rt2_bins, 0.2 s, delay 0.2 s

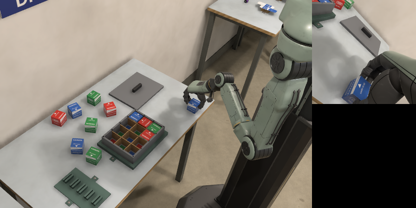R -15 -421 46, -13 -4 -99, 27 -96 0, 48, tips 20 20 149, 31 88 150, 8 87 150, -13 48 80. Base. Camera 987 362 1189, -50 -53 -69, -78 62 9

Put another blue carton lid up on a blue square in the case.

0 128 128 131 128 128 128 186 128 134 127 127 128 127 128 125 127 128 128 126 128 128 128
